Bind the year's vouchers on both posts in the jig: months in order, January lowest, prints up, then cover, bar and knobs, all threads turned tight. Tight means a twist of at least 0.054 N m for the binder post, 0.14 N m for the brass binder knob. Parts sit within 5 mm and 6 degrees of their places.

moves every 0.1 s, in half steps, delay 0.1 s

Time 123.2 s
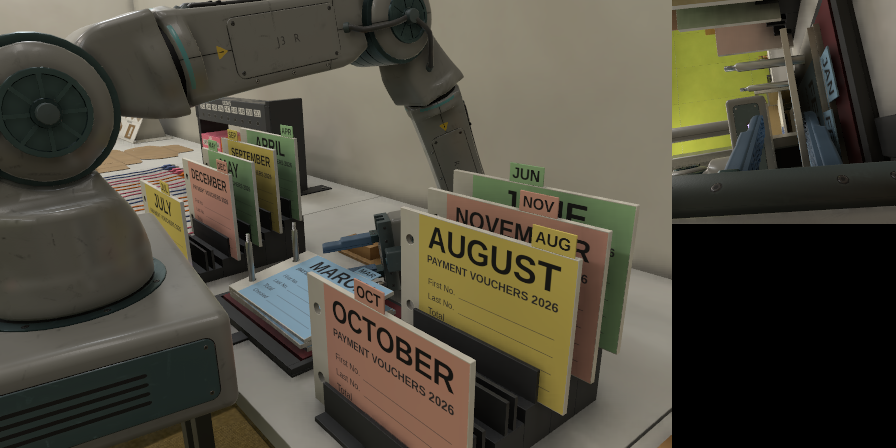C518 R492575437401513494513599498037e513492418

R514488500500502500524
R526472502503502496500
R536464503506500489465
R527438508513498482500
R513422512517498476500
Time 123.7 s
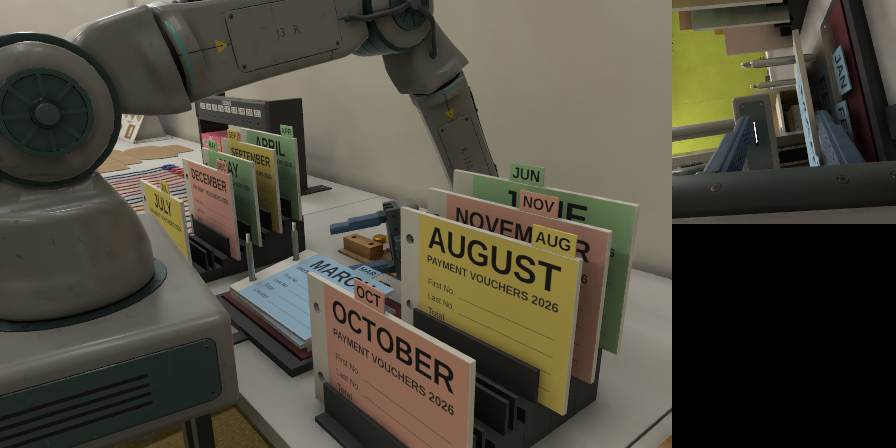C518 R497570438401516495516599500050e513487416

R502418518522498473500
R493422525524498471500
R484422530524498469500
R481422534522498469500
R481422534522498471500
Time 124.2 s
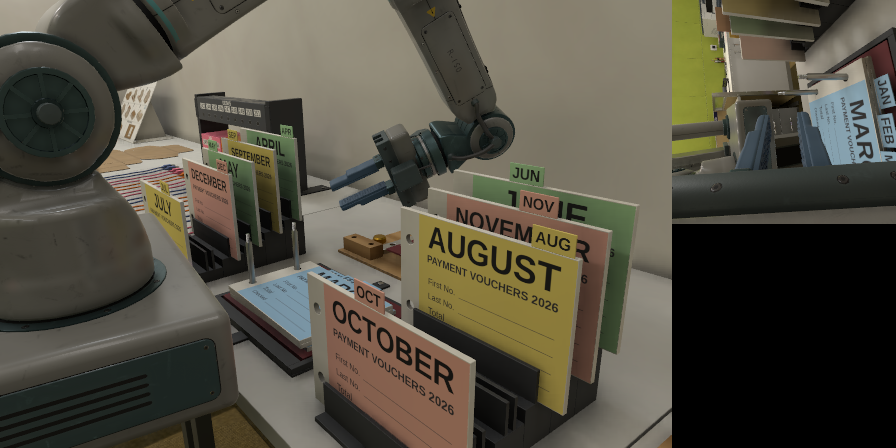C518 R497549443409541499540589520025e502458412

R481422534524498471500
R484422532524500471500
R483422534524498471500
R478432543522498471500
R470446554522498471500
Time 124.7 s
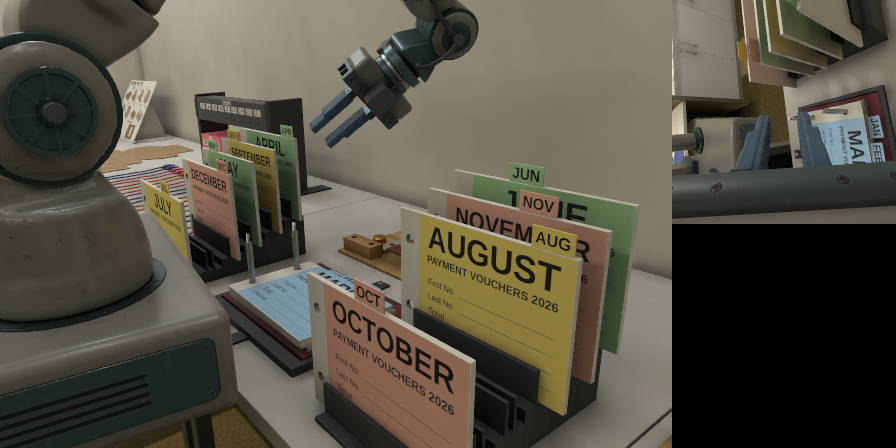C518 R492528452424564510562568539025e484435403

R460466571522498473500
R452484586522500473500
R447494594522500475500
R445496595522498475500
R447496596520498472500
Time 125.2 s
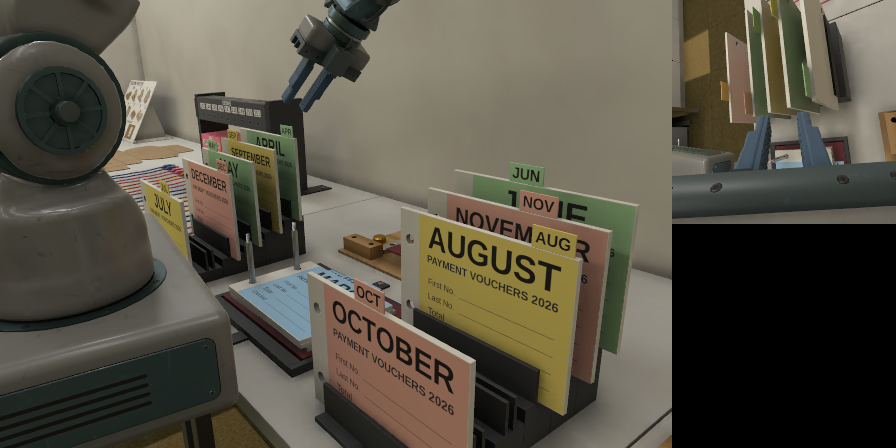C518 R480519472442578524576541551025e469426400

R447498596520500472500
R450506588520500474500
R457518577519500476500
R470538558517500480500
R476550541512500486500
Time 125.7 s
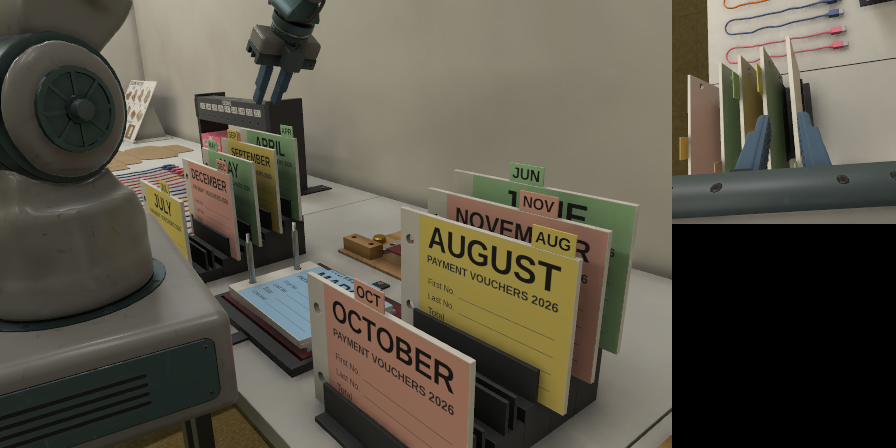C518 R467521497462584538581511557025e460425405

R487546524507500491500
R494530513505500495500
R497514506505500497500
hold
hold
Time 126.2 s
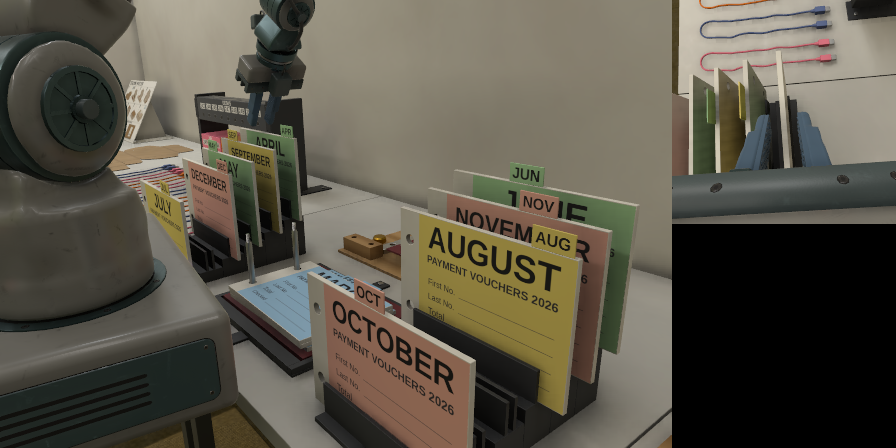C518 R463530503469584544582500558025e460428410

hold
R502504498
R502510498
R500520500
R500530500
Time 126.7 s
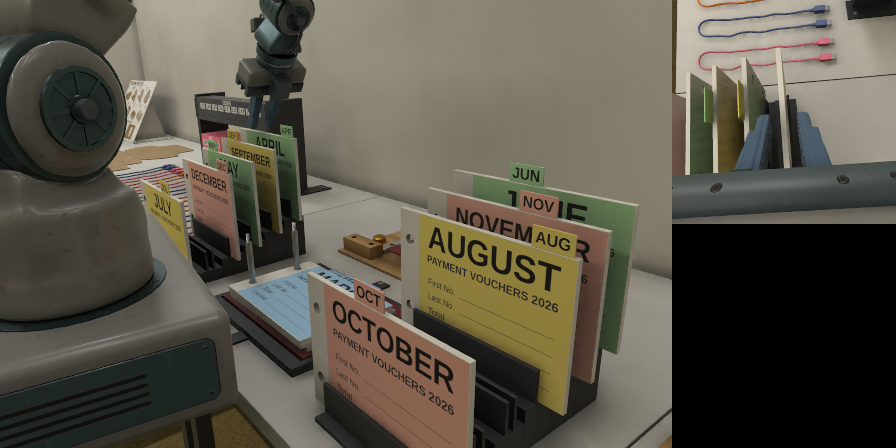C518 R463532503469584544582500558025e461429410

R500534498
R500532498
R500522500
R500514500
hold
